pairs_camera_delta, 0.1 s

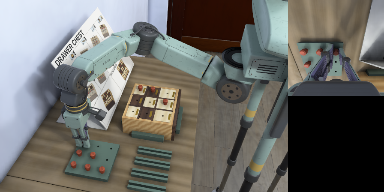R -194 141 884, 0 76 65, 21 -64 74, 14. Base. Camera 720, 0 -76 -65

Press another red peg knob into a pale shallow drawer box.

position x=+0 y=-9 z=-8 grip=-7 | base forward=+0 left=+0 turn_left=+0.0
